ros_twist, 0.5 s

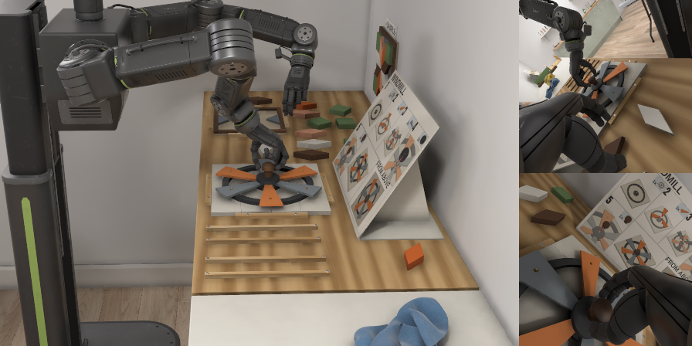R 463 -21 68, -1 -1 -100, 100 2 -1, 34, tips 12 17 104, 20 63 105, 5 63 104, -8 33 52, -17 33 47. L 546 242 123, 0 -2 -100, 33 94 -2, 49, tips 13 -9 104, 20 -70 105, 6 -70 105, -9 -34 55, -18 -33 50. Base. Camera 339 -1679 787, 6 91 -41, 100 -6 1

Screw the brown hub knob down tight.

right_twist: {linear: {x: 0.000, y: -0.002, z: 0.000}, angular: {x: 0.01, y: -0.01, z: 1.12}}
right_gripper: {position: 0.012}
right_thumb: {thumb_x: 0.001, thumb_y: 0.011, thumb_z: 0.002}
right_index: {index_x: 0.001, index_y: -0.010, index_z: -0.001}
right_middle: {middle_x: 0.001, middle_y: -0.011, middle_z: 0.001}
right_ring: {ring_x: -0.002, ring_y: 0.000, ring_z: 0.006}
right_little: {little_x: -0.001, little_y: 0.000, little_z: 0.006}
left_twist: {linear: {x: 0.000, y: -0.001, z: 0.000}, angular: {x: 0.00, y: 0.00, z: 0.00}}
left_gripper: {position: 0.049}
left_thumb: {thumb_x: 0.000, thumb_y: 0.000, thumb_z: 0.000}
left_index: {index_x: 0.000, index_y: 0.000, index_z: 0.000}
left_middle: {middle_x: 0.000, middle_y: 0.000, middle_z: 0.000}
left_ring: {ring_x: 0.000, ring_y: 0.000, ring_z: 0.000}
left_little: {little_x: 0.000, little_y: 0.000, little_z: 0.000}
cmd_vel: {linear: {x: 0.000, y: 0.000}, angular: {z: 0.000}}
